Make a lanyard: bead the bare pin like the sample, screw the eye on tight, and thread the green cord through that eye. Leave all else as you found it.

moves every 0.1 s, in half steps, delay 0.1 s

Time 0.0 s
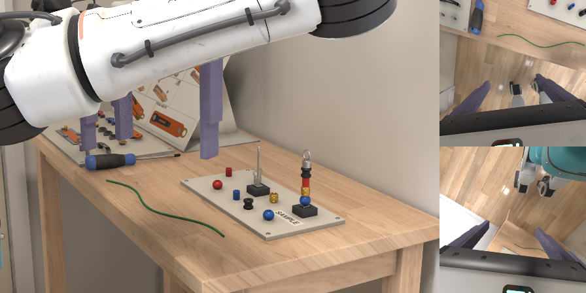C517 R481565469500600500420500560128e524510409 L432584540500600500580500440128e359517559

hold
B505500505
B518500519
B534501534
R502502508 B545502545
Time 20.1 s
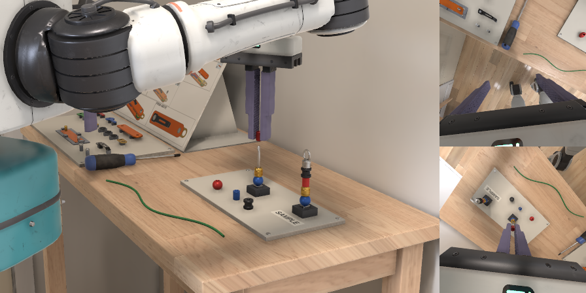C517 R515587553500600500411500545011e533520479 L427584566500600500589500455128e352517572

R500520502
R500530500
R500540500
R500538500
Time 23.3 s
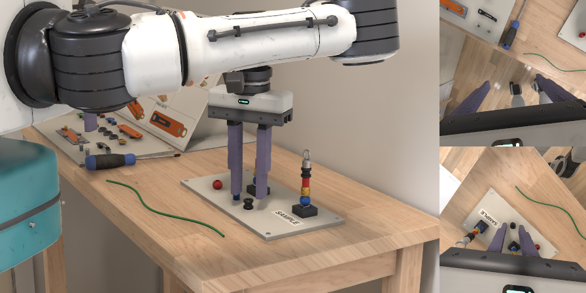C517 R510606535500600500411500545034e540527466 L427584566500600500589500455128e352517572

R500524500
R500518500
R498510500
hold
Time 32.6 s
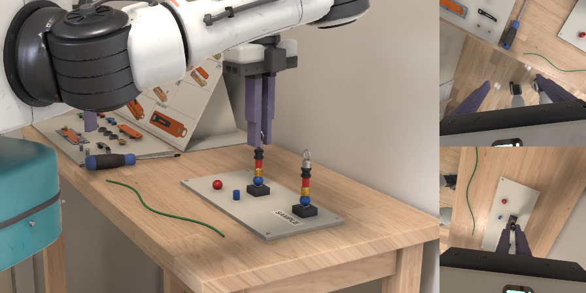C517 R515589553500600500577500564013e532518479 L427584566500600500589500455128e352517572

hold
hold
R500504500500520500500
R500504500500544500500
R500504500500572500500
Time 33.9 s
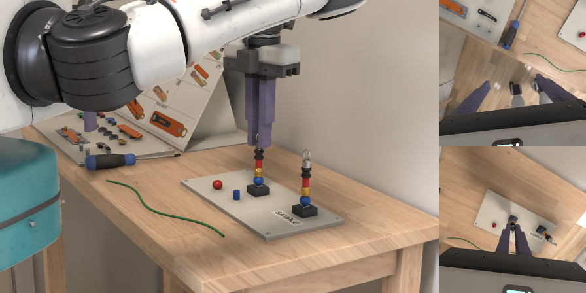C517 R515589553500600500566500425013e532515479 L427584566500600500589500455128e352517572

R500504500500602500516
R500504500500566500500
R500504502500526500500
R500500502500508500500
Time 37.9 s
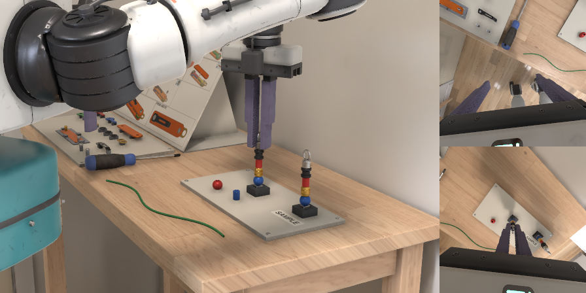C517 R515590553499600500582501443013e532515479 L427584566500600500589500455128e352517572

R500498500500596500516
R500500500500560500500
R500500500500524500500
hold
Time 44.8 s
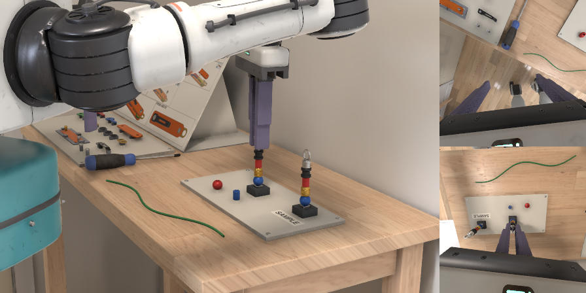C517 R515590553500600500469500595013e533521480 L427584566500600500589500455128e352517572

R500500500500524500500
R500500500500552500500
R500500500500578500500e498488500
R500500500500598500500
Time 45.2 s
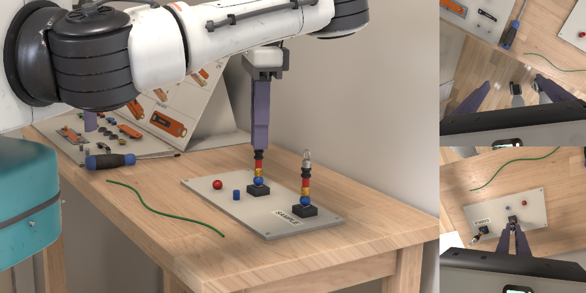C517 R515590553500600500496500600013e533521480 L427584566500600500589500455128e352517572

R500500500500608500500
R500500500500610500500
R500500500500610500500
R500500500500610500500
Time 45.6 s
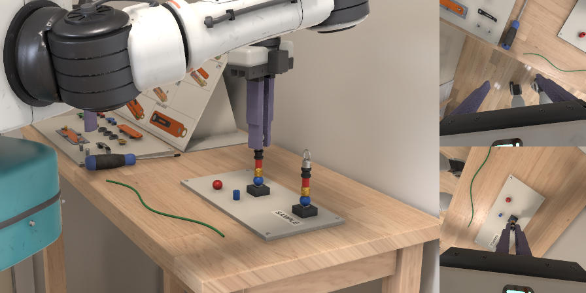C517 R515590553500600500570500572013e533519480 L427584566500600500589500455128e352517572

R500500500500610500500e496486502
R500500500500610500500
R500500500500610500500
R500500500500608500500
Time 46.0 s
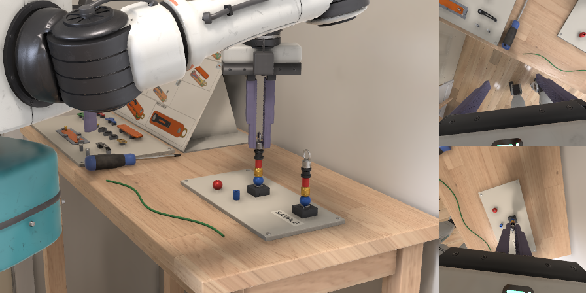C517 R515590553500600500600500496013e532517480 L427584566500600500589500455128e352517572

R500500502500608500500
R500500502500610500500
R500500500500610500500e496484500
R500500500500602500516
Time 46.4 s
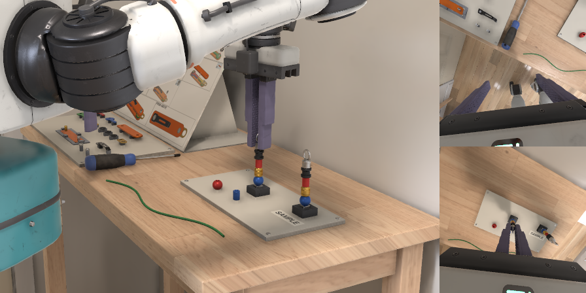C517 R515590553500600500564500423013e532516480 L427584566500600500589500455128e352517572

R500500500500566498500
R502500500500526498500
R502500500500506500500
hold
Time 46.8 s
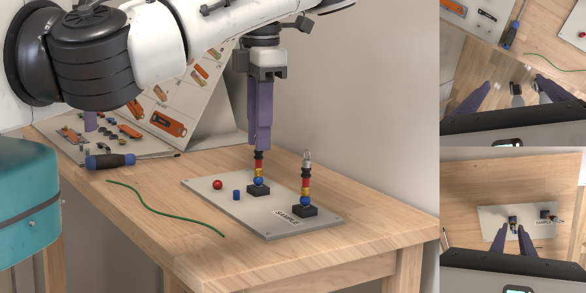C517 R515590553500600500528500404029e531513480 L427584566500600500589500455128e352517572

hold
R500500500500476500500
R500500500500448500500
R500500500500420500500
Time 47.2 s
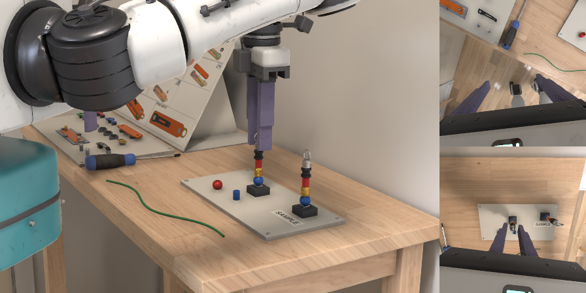C517 R516590553500600500540500408029e531514480 L427584566500600500589500455128e352517572

R500500500500400500500
R500500500500392500500
R500500500500390500500
R498500500500390500500e500504502
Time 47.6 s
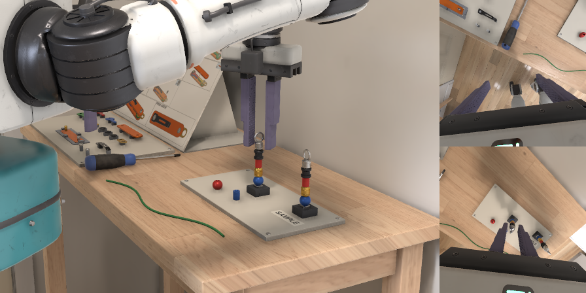C517 R516590553500600500592500461029e532516480 L427584566500600500589500455128e352517572

R500500500500392500500
R500498500500392500500
R500500500500390500500
R500500500500390500500
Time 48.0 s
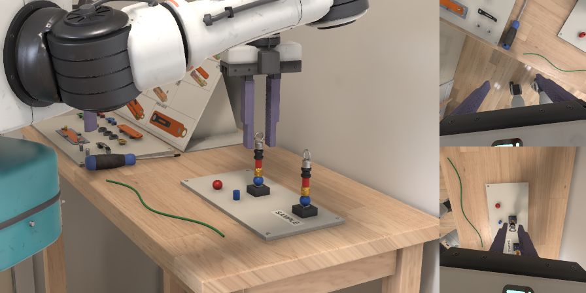C517 R515589553500600500591500542029e532518480 L427584566500600500589500455128e352517572

R500502500500390500500e502506498
R500500500500390500500
R500500500500390500500
R500500500500392500500
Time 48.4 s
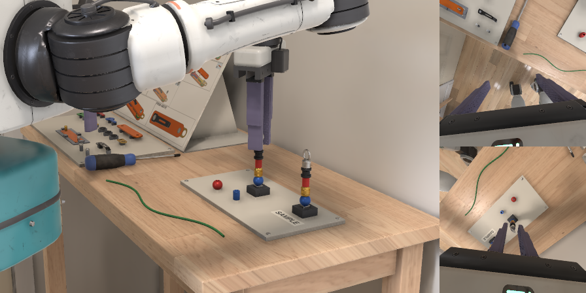C517 R515590553500600500529500596029e533519480 L427584566500600500589500455128e352517572

R500500500500398500471e500502500
R500500500500434500500
R500500500500474500500
hold
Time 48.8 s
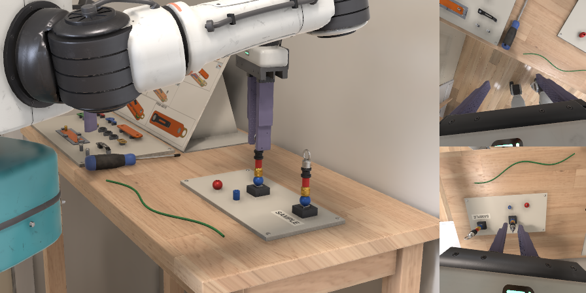C517 R515590553500600500470500595029e533520480 L427584566500600500589500455128e352517572

R500500500500504500500
R500500500500524500500
R500500500500552500500
R500500500500580500500
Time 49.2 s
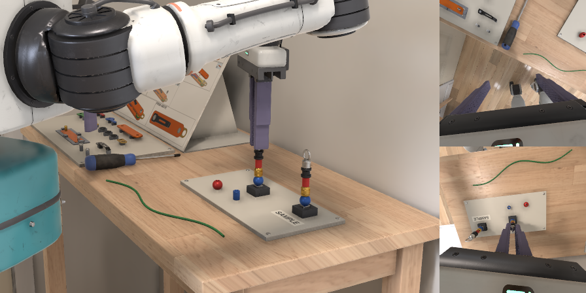C517 R515590553500600500482500598013e533520480 L427584566500600500589500455128e352517572

R500500500500600500500
R500500500500608500500e498488500
R500500500500608500500
R500500500500608500500
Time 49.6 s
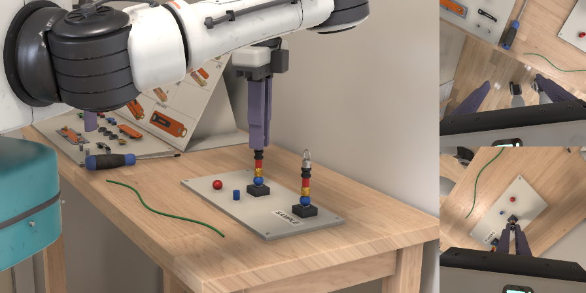C517 R515590553500600500554500584013e533519480 L427584566500600500589500455128e352517572

R500500500500610500500
R500500500500610500500
R500500500500610500500e496488502
R500498500500610500500
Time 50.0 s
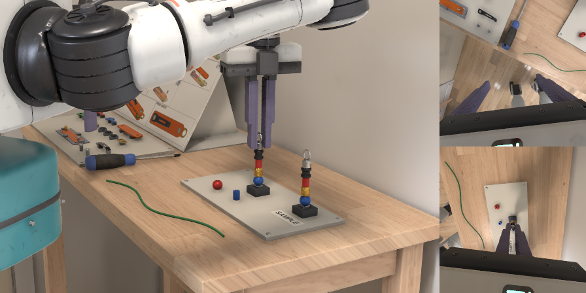C517 R515590553500600500599500516013e532518480 L427584566500600500589500455128e352517572

R500498500500610500500
R500500500500610500500
R500500500500610500500
R500500500500608500500e496484500
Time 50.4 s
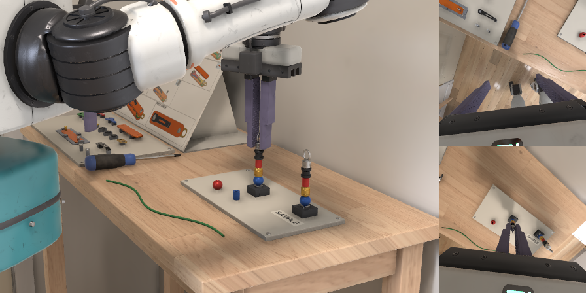C517 R515590553500600500578500437013e532516480 L427584566500600500589500455128e352517572

R500500500500602500516
R500498500500566500500
R500498500500526498500
hold
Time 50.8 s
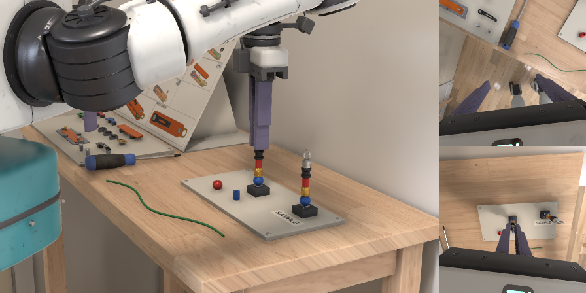C517 R515590553500600500528500404013e531514479 L427584566500600500589500455128e352517572

R500500500500498500500
R502500500500476500500
R502500500500450500500
R500500500500422500500
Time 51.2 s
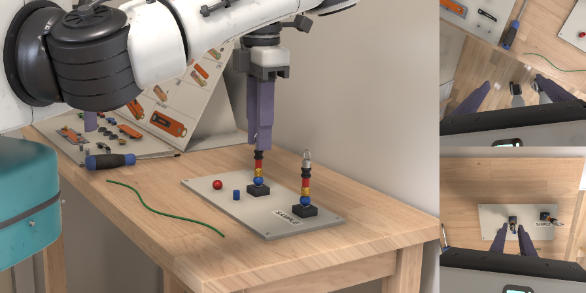C517 R516590553500600500539500408029e531514480 L427584566500600500589500455128e352517572

R500500500500400500500
R500502500500392500500
R500500500500390500500
R500500500500390500500e500504502
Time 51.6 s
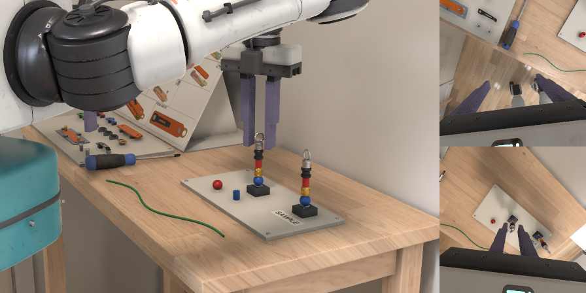C517 R515590553500600500591500460029e532516479 L427584566500600500589500455128e352517572

R500500500500390500500
R500500500500390500500
R500500500500392500500
R500500500500392500500
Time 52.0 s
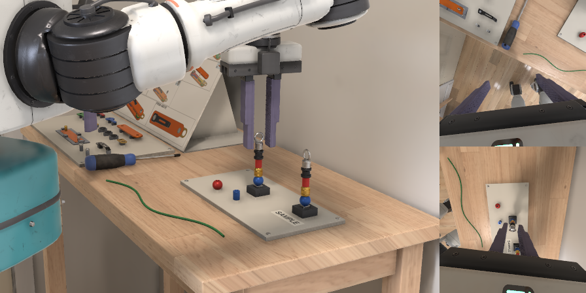C517 R515590553500600500591500541029e532518480 L427584566500600500589500455128e352517572

R500502500500390500500
R500500500500390500500e500502500
R500500500500390500500
R500500500500390500500
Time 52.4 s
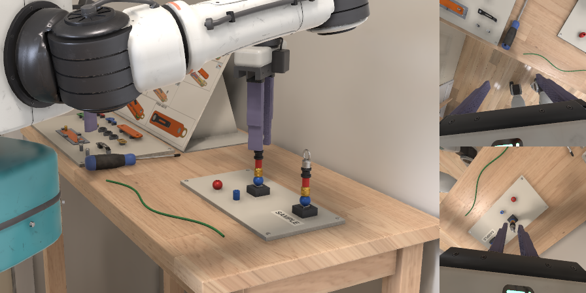C517 R515590553500600500531500595029e533519480 L427584566500600500589500455128e352517572

R500500500500398500471
R500500500500436500500
R500500500500474500500
hold
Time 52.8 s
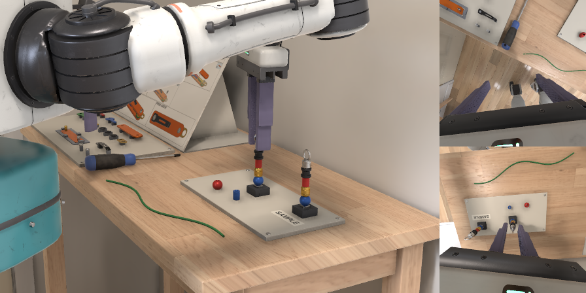C517 R515590553500600500471500596028e533521480 L427584566500600500589500455128e352517572

R500500500500502500500
R500500500500524500500
R500500500500550500500
R500500500500578500500e498488500
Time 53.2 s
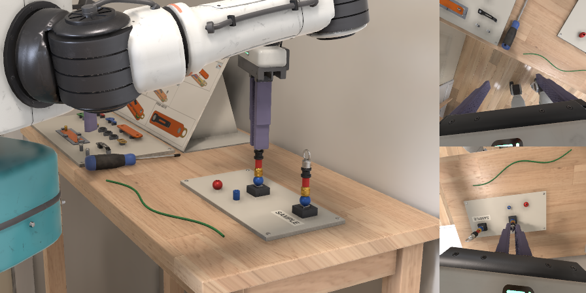C517 R515590553500600500482500598013e533521480 L427584566500600500589500455128e352517572

R500500500500600500500
R500500500500608500500
R500500500500610500500
R500500500500610500500
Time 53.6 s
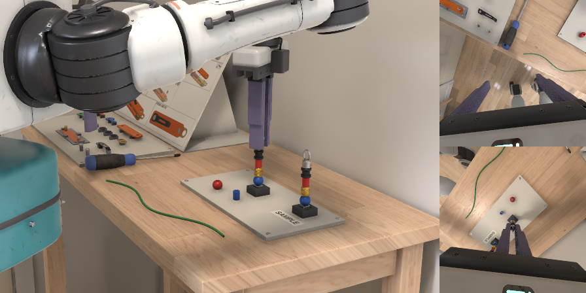C517 R515590553500600500554500584013e533519480 L427584566500600500589500455128e352517572

R500500500500610500500
R500500500500610500500e498486498
R500500500500608500500
R500500500500608500500
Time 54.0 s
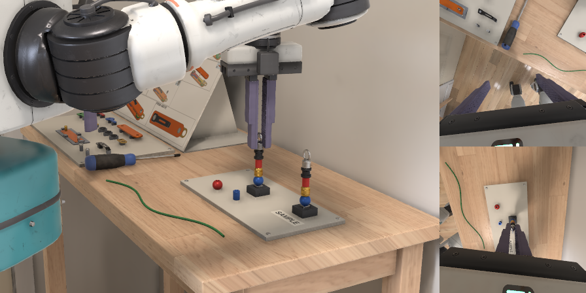C517 R515590553499600500599501516013e532518479 L427584566500600500589500455128e352517572

R500500500500610500500
R500500500500610500500
R500500500500610500500
R500500502498610500500e494486502
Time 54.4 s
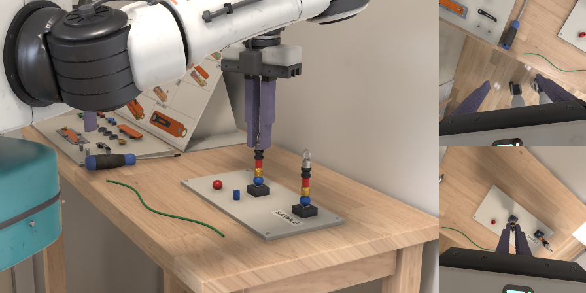C517 R515590553500600500578501438013e532516479 L427584566500600500589500455128e352517572

R502500502498602500516
R502498500500566498500
R500500500500526498500
R500500500500506500500
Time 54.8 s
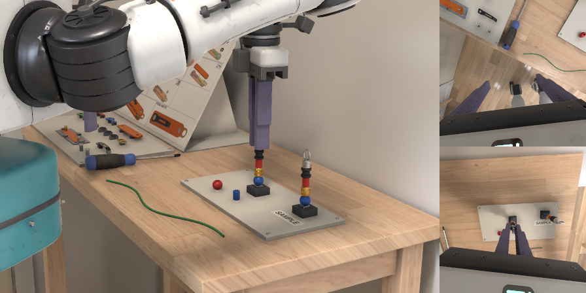C517 R516590553500600500528500404025e531514480 L427584566500600500589500455128e352517572

hold
hold
R500500500500476500500
R500500500500448500500
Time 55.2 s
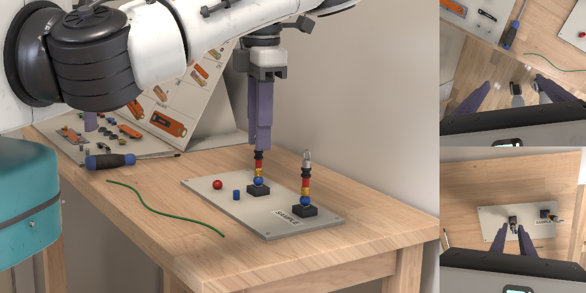C517 R515590553500600500530500404029e531514480 L427584566500600500589500455128e352517572

R500500500500420500500
R500500500500400500500
R500500500500392500500e502504498
R500500500500390500500
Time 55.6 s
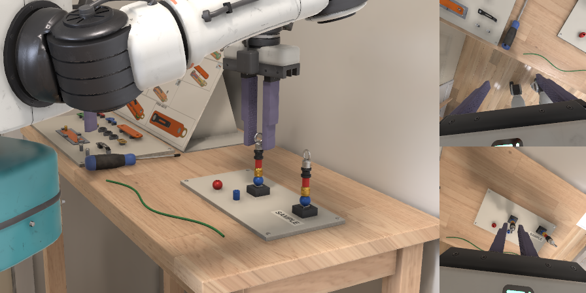C517 R515590553500600500581500442029e532516480 L427584566500600500589500455128e352517572

R500500500500390500500
R500500500500392500500
R500500500500392500500
R500500500500390500500
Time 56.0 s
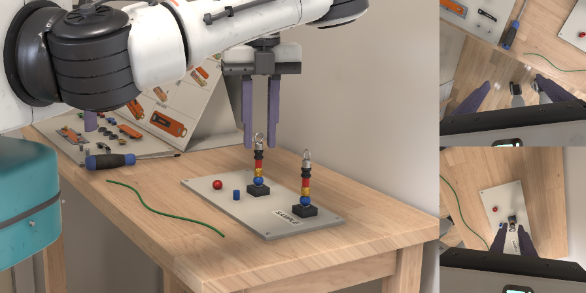C517 R515590553500600500598500521029e532517480 L427584566500600500589500455128e352517572

R500500498500390500500e502502496
R500500500500390500500
R500500500500390500500
R500500500500390500500
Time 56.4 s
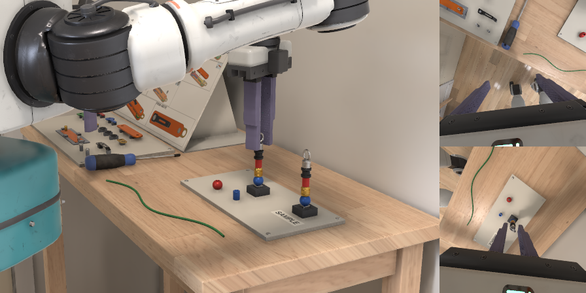C517 R515590553500600500549500587029e533519480 L427584566500600500589500455128e352517572

R500500500500392500500
R500500500500398500471
R502500500500434500500
R500500500500474500500
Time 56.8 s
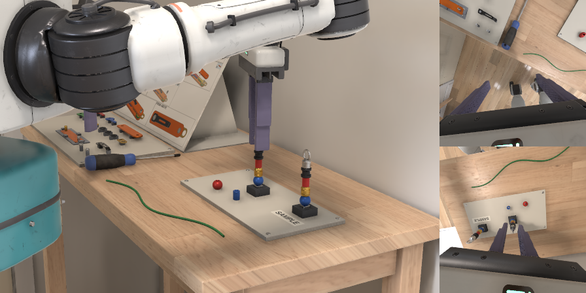C517 R515590553500600500475500597029e533521480 L427584566500600500589500455128e352517572

hold
R500500500500502500500
R500500500500524500500e498492502
R500500500500550500500
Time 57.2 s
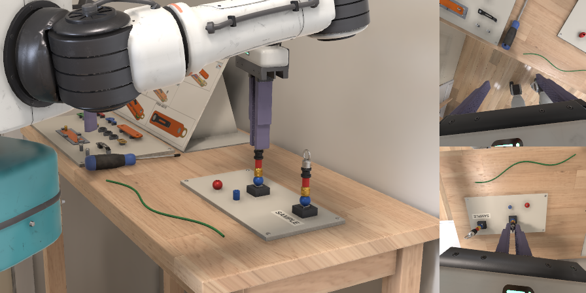C517 R516590553500600500473500596013e533521479 L427584566500600500589500455128e352517572

R500500500500578500500
R500500500500598500500
R500500500500608500500
R500500500500610500500e498488498
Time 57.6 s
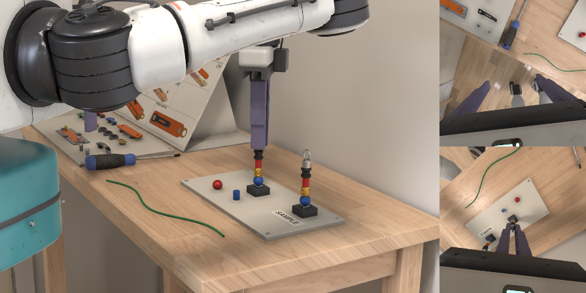C517 R515590553500600500535500594013e533520480 L427584566500600500589500455128e352517572

R500500502500610500500
R500500502500610500500
R500500500502610500500
R500500500502608500500
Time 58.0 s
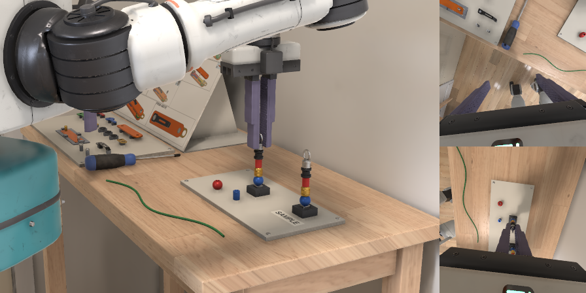C517 R515590553500600499593500536013e532518480 L427584566500600500589500455128e352517572

R500500500500608500500e498488498
R500500502500610500500
R500500502500610498500
R502500500500610500500
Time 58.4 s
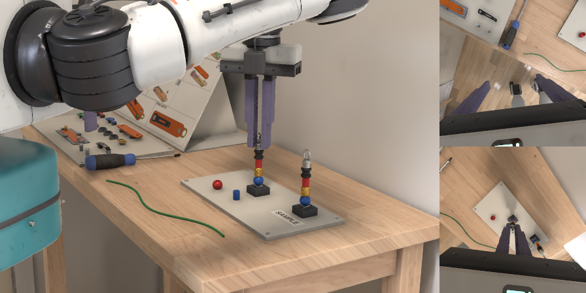C517 R515590553500600500590500456013e532516480 L427584566500600500589500455128e352517572

R502500500500610500500e496486500
R500500500500602500516
R500500500500566498500
R500500500500526498500
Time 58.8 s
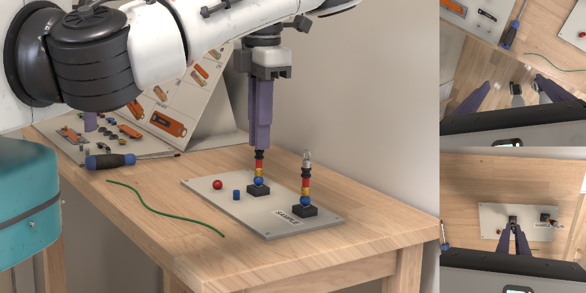C517 R515590553500600500533500406013e531514480 L427584566500600500589500455128e352517572

R500500500500506500500
R500500500500498500500
R500500500500476500500
R500500500500448500500
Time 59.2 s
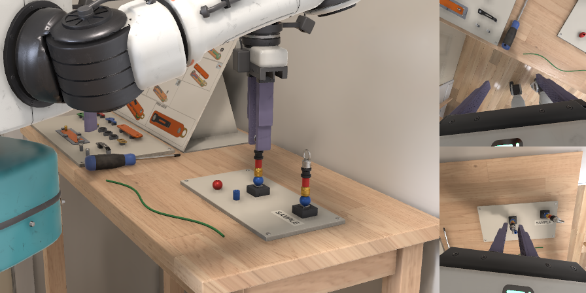C517 R515590553500600500530500405029e531514480 L427584566500600500589500455128e352517572

R500500500500420500500
R500500500500402500500
R500500500500394500500
R500500500500390500500
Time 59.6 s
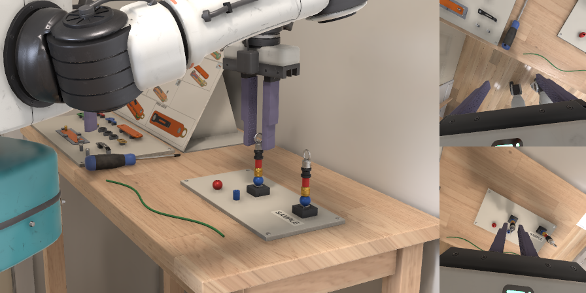C517 R515590553500600500581500442029e532516480 L427584566500600500589500455128e352517572

R500500500500390500500e500502502
R502500500500390500500
R500500500500390500500
R500502500500390500500
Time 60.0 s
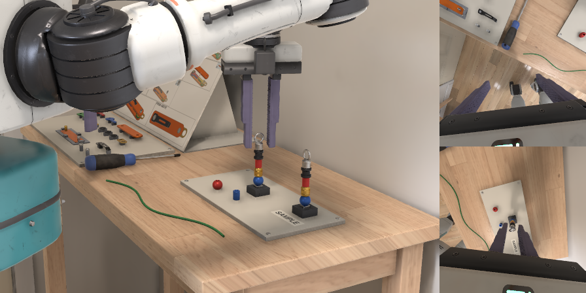C517 R515590553500600500598500522029e532517480 L427584566500600500589500455128e352517572

R500500500500390500500
R500500500500392500500
R500500500500392500500e502504496
R500500500500390500500
